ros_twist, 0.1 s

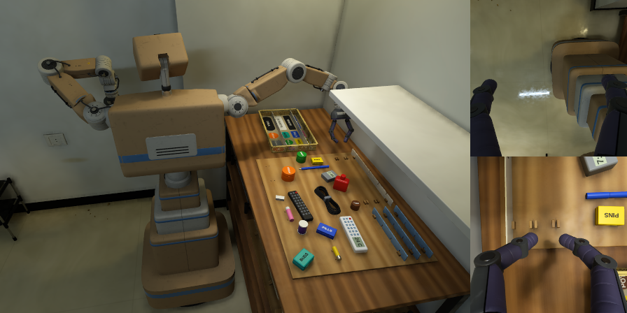R -38 -772 98, -49 3 -87, 12 99 -3, 26, tips 0 -21 146, 0 21 147. L 307 270 95, 0 0 -100, 0 -100 0, 126, tips 0 75 146, 0 -74 147. Base. Camera -1102 -66 882, 78 -15 -60, -18 -98 1

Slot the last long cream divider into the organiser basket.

right_twist: {linear: {x: -0.249, y: -0.094, z: -0.032}, angular: {x: -0.24, y: 0.13, z: 0.05}}
right_gripper: {position: 0.025}
right_thumb: {thumb_x: 0.000, thumb_y: 0.000, thumb_z: 0.000}
right_index: {index_x: 0.000, index_y: 0.000, index_z: 0.000}
left_twist: {linear: {x: 0.000, y: 0.000, z: 0.000}, angular: {x: 0.00, y: 0.00, z: 0.00}}
left_gripper: {position: 0.126}
left_thumb: {thumb_x: 0.000, thumb_y: 0.000, thumb_z: 0.000}
left_index: {index_x: 0.000, index_y: 0.000, index_z: 0.000}
cmd_vel: {linear: {x: 0.000, y: 0.000}, angular: {z: 0.00}}
